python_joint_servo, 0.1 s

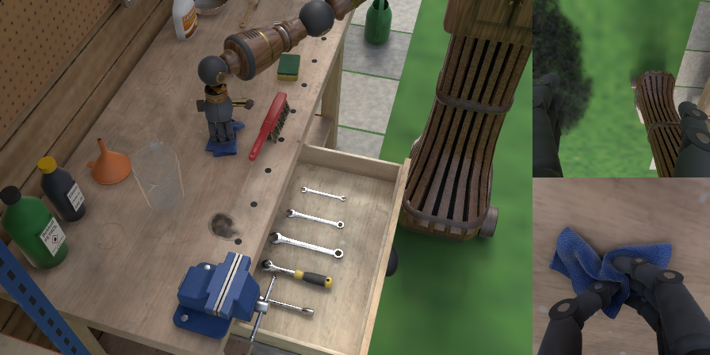R joints 42 46 44 33 -95 -52, 543 -688 191, 1 1 -100, 93 36 1, 4, tips 0 -10 144, 23 1 146, 0 11 148, -23 6 146. L joints -10 141 120 -47 58 -68, 435 370 454, 0 0 -100, 0 -100 0, 126, tips 0 76 145, 23 -74 147, 0 -74 147, -23 -74 147. Torso joints 791. Camera 1517 -176 1350, -58 -23 -78, -32 95 -5
right.servo_j([0.729, 0.810, 0.767, 0.584, -1.660, -0.913])
right.gripper.move(0.004)
right.move_thumb(0.000, -0.010, 0.144)
right.move_index(0.023, 0.001, 0.146)
right.move_middle(0.000, 0.011, 0.148)
right.move_ring(-0.023, 0.006, 0.146)
left.servo_j([-0.173, 2.465, 2.101, -0.820, 1.004, -1.186])
left.gripper.move(0.126)
left.move_thumb(0.000, 0.076, 0.145)
left.move_index(0.023, -0.074, 0.147)
left.move_middle(0.000, -0.074, 0.147)
left.move_ring(-0.023, -0.074, 0.147)
torso.move(0.791)

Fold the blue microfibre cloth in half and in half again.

right.gripper.move(0.036)
right.move_thumb(0.000, -0.032, 0.145)
right.move_index(0.023, 0.024, 0.147)
right.move_middle(0.000, 0.028, 0.147)
right.move_ring(-0.023, 0.025, 0.147)
